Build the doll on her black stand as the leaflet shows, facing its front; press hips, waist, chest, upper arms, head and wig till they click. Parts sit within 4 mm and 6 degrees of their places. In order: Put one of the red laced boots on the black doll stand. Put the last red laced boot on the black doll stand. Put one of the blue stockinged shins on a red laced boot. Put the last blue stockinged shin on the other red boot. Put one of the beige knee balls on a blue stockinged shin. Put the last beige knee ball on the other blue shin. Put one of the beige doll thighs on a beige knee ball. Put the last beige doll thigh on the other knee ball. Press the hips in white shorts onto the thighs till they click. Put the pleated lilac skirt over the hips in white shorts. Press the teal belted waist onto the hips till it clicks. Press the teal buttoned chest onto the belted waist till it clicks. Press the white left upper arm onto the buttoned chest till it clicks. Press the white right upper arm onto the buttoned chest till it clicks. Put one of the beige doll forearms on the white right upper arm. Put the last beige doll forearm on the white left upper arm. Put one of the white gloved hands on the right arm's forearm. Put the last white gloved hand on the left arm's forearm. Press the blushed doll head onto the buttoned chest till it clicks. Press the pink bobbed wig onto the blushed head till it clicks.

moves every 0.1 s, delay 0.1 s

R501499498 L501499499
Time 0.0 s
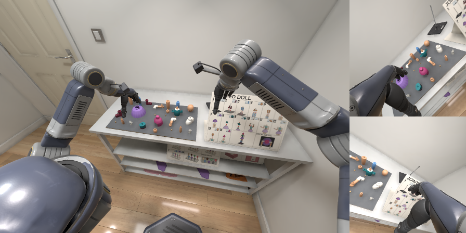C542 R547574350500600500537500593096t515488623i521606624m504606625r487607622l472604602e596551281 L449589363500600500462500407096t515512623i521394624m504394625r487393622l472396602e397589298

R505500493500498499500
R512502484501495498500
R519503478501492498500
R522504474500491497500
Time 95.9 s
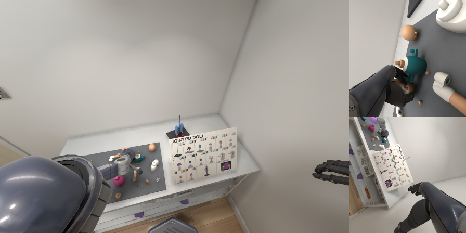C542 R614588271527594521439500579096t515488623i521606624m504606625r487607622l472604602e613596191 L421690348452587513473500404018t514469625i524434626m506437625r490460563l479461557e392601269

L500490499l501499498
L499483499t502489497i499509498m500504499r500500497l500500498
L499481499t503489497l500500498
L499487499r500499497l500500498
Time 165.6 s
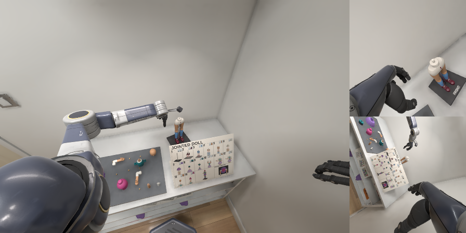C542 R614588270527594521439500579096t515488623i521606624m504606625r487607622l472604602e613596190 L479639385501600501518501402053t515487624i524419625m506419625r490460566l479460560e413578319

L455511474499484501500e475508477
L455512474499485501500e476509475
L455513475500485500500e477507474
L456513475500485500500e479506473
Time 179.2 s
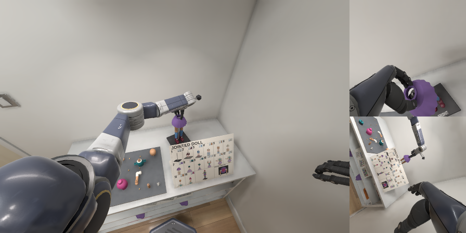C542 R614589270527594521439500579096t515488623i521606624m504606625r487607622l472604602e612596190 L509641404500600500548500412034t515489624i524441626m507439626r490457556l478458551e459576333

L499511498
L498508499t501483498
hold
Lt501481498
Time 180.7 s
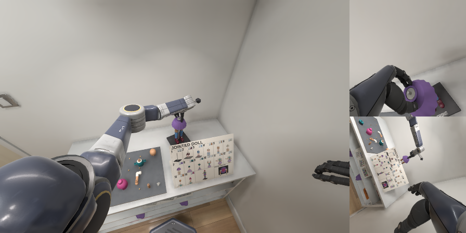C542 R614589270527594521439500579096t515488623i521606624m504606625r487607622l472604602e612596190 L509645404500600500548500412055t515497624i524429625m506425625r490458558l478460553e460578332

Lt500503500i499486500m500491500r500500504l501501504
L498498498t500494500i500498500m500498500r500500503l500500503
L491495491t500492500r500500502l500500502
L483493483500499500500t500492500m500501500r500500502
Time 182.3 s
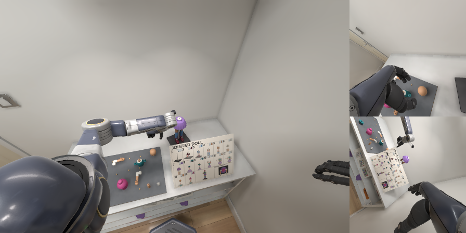C542 R614588270527594521439500579096t515488623i521606624m504606625r487607622l472604602e612596190 L468654365500600501593500463050t515486624i524421625m506420625r490460566l479461559e422590321

L468514468500481500500e480515480
L468514468500481500500e479515477
L467514468499481500500e480515475
L467514468499482500500e481514473
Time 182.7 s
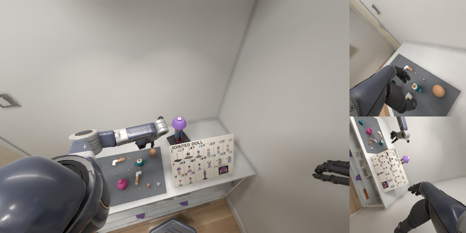C542 R614588270527594521439500579096t515488623i521606624m504606625r487607622l472604602e612596191 L453660351500600501600500491052t515487624i523420625m506420625r490460566l479461559e413597310

L468515468499482500500e481513472
L468515468500481500500e482512470
L468515468500481501500e483511468
L468515468499481500500e485510467
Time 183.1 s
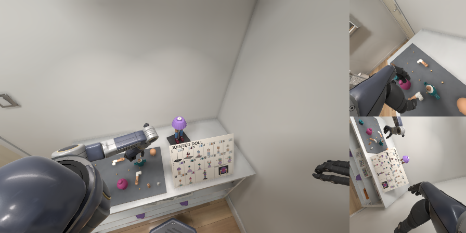C542 R614588270527594521439500579096t515488623i521606624m504606625r487607622l472604602e613596191 L439667337500600501598500520052t515487624i523420625m506420625r490460566l479461559e404602297

L467516468499481500500e486508465
L467517468500482500500e487507464
L468517468500482500500e489505464
L468517468500481500500e491504465
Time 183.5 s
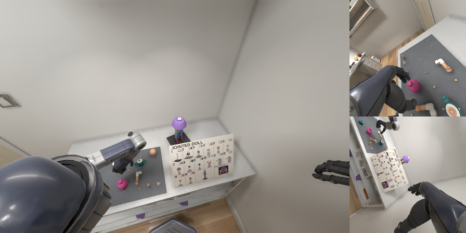C542 R614588270527594521439500579096t515488623i521606624m504606625r487607622l472604602e613596191 L424674324501600500588499547052t515487624i523420625m506420625r490460566l479461559e398605280

L467518468500481501500e493503466
L468519468499481500500e495503466
L468519468499482500500e498502467
L469520469500483500500e496497473
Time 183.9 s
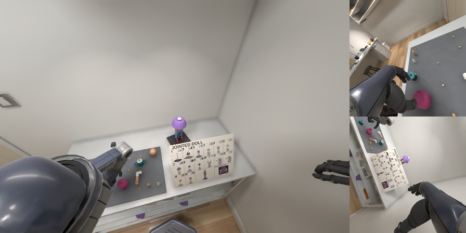C542 R614588270527594521439500579096t515488623i521606624m504606625r487607622l472604602e613596191 L410683310500600500571500570052t515487624i523420625m506420625r490460566l479461559e395606265

L472521472500489500500e489485487
L475520476e485478499
L482517483e490484502
L489514489e497494502
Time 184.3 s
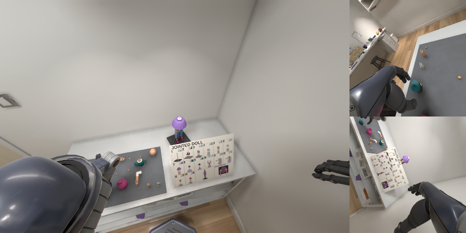C542 R614588271527594521439500579096t515488623i521606624m504606625r487607622l472604602e613596191 L398692299500600500561500579052t515487624i523420625m506420625r490460566l479461559e391599262

L495508495e499498501
hold
hold
L500499499
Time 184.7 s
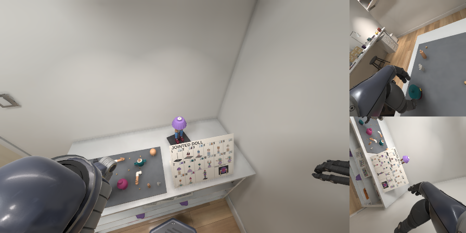C542 R614588271527594521439500579096t515488623i521606624m504606625r487607622l472604602e613596191 L396695297500600500561500579052t515487624i523420625m506420625r490460566l479461559e390599262

hold
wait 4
L501500500
hold
hold
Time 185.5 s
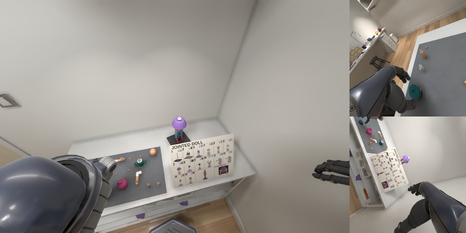C542 R614588271527594521439500579096t515488623i521606624m504606625r487607622l472604602e613596191 L396695297500600500561500579052t515487624i523420625m506420625r490460566l479461559e391599262

L500500499
hold
L500501499
L500508499
L499514499
L499516500
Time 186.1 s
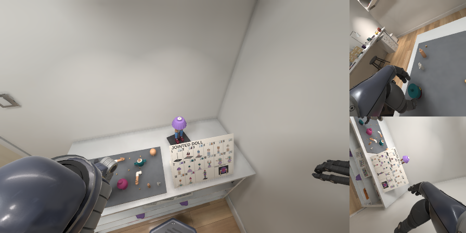C542 R614588271527594521439500579096t515488623i521606624m504606625r487607622l472604602e613596191 L396698297500600500561500579052t515487624i523420625m506420625r490460566l479461559e392601263

L500516500
L499512499
L500507499
hold
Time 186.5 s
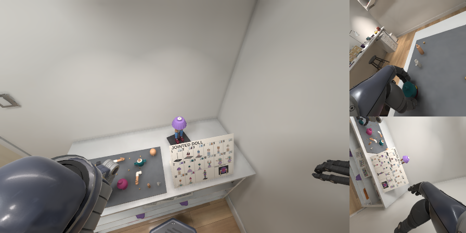C542 R614588271527594521439500579096t515488623i521606624m504606625r487607622l472604602e613596191 L396704297500600500561500579052t515487624i523420625m506420625r490460566l479461559e394604264

hold
Lt500496500i500504500m500504500
Lt500495500i500505500m500505500
hold
Lt500496500i500505500m500505500
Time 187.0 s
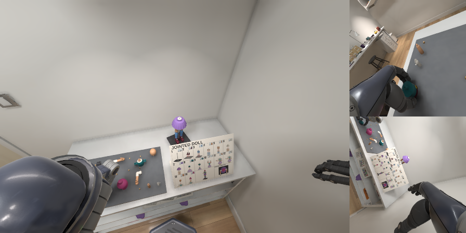C542 R614588271527594521439500579096t515488623i521606624m504606625r487607622l472604602e613596191 L396704297500600500561500579043t515483624i523424625m506424625r490460566l479461559e394604264

Lt500496500i500504500m500504500
Li500504500m500504500
Lt500496500i500504500m500504500
Lt500501500i500504500m500499500
Lt500496500i500501500m500501500
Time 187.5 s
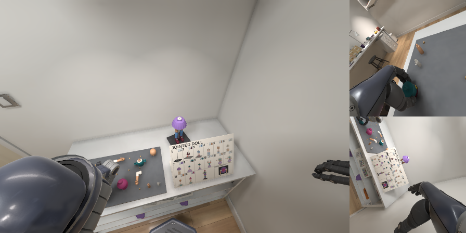C542 R614588271527594521439500579096t515488623i521606624m504606625r487607622l472604602e613596191 L396704297500600500561500579037t515481625i524429625m506428625r490460566l479461559e394604264

Lt500488498i500504499m500505498r500500498l500500498
Lt501481496i499506498m500508497r500500497
Lt501486497m500506498l501500497
L500499499t501486497i499507499m500508498r500500497
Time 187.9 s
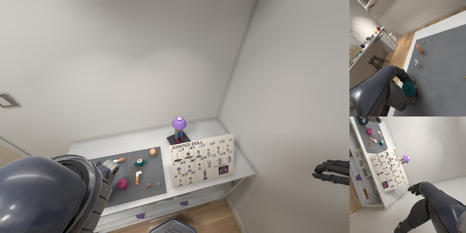C542 R614588271527594521439500579096t515488623i521606624m504606625r487607622l472604602e613596191 L396704297500600500561500579034t515478624i524429625m506429625r490460564l479461557e394604264

L500494499t501486497i499508499r500500497l501499498
L499489499t501485497l500500498
L499484500r500500497l500500498
L500482500t502484497l500500498e493489498
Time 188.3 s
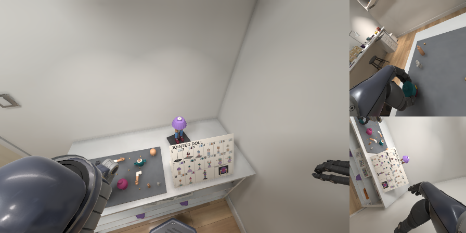C542 R614588271527594521439500579096t515488623i521606624m504606625r487607622l472604602e613596191 L396699297500600500561500579034t515478624i524430625m506429625r490460561l479460555e392602263

L500488499i499508498m500509498r500499497l500499498
Lt502483496r500499497l500499498
L500499499500499500500l500499498
Li499508498r500499498
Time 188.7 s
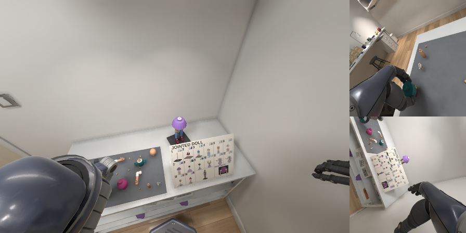C542 R614588271527594521439500579096t515488623i521606624m504606625r487607622l472604602e613596191 L396696297500600500561500579034t516478624i524430625m507429625r490459557l479459552e391600262

L500499499500501500500l500499499
L501496501500506500500m499509497r499499499
L503492503500512500500
L506488506500517500500
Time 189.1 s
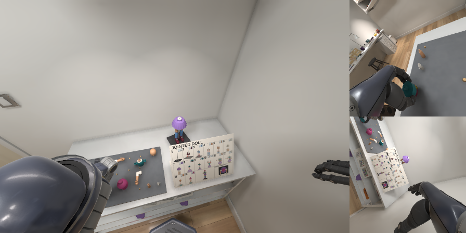C542 R614588271527594521439500579096t515488623i521606624m504606625r487607622l472604602e613596191 L397695298500600500568500573034t516478624i524430625m506429625r490458556l478458551e390598263

L510485509500520500500
L513483512500522500500e494486513
L516483514500522500500e495486517
L517483517500522500500t501482496i499509498r500499500e497489518
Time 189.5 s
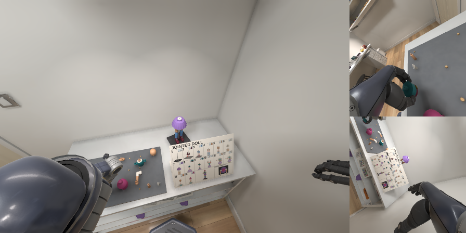C542 R614588271527594521439500579096t515488623i521606624m504606625r487607622l472604602e613596191 L403688303500600500588500548034t516478624i524430625m506429625r490458556l478458551e388593268

L519483518500522500500e498490519
L521482519501522500500t501481495e499490520
L522482521501522500500m500510497e500489522
L523483521500522500500t501480495e502490524
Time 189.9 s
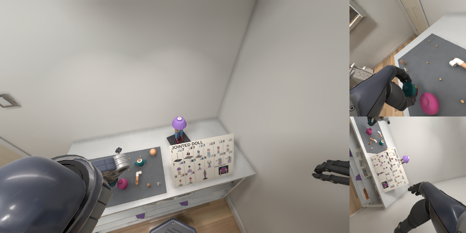C542 R614588271527594521439500579096t515488623i521606624m504606625r487607622l472604602e613596191 L412680312500600500599500515033t516478624i524430625m506429625r490457556l478458551e388588277

L523482522500522500500i498510498e503489525
L524482523500522499500e504493520
L524482523500522499500e504499511
L525482523500522500500e505498514
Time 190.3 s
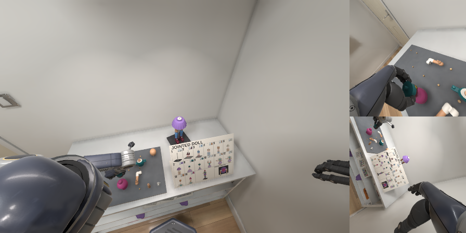C542 R614588270527594521439500579096t515488623i521606624m504606625r487607622l472604602e613596191 L423672322500600499598500481033t516478624i524430625m506429625r490457556l478458551e389585286

L526482524501522500500e506492521
L526483525501522500500e506488523
L526483525500522500500e507486523
L527482525500522500500e508486522
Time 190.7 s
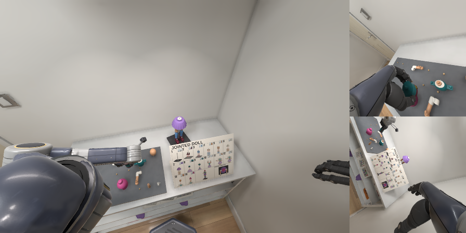C542 R614588270527594521439500579096t515488623i521606624m504606625r487607622l472604602e613596191 L435664333500600500586500449033t516478624i524430625m506429625r490457556l478458551e392581296

L527482525500522499500e509484521
L527483526501522499500e508483519
L527483526501522499500e510484518
L527483526500522500500e509483517
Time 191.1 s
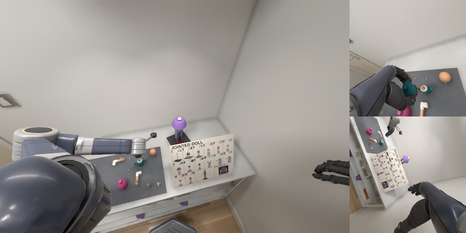C542 R614588270527594521439500579096t515488623i521606624m504606625r487607622l472604602e613596191 L447657345500600500564500423033t516478624i524430625m506429625r490457556l478458551e396574304

L527483526500522500500e509484515
L528484526500522499500e510484514
L528484526501522499500e511482514
L528484526501522499500
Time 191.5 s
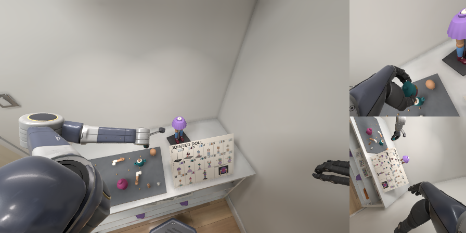C542 R614588270527594521439500579096t515488623i521606624m504606625r487607622l472604602e613596191 L460650357500600500534500406033t516478624i524430625m506429625r490457556l478458551e401566311

L527484526500522500500
L527484526500522500500
L528485526500522499500e514485512
L527486526500522499500e515485512
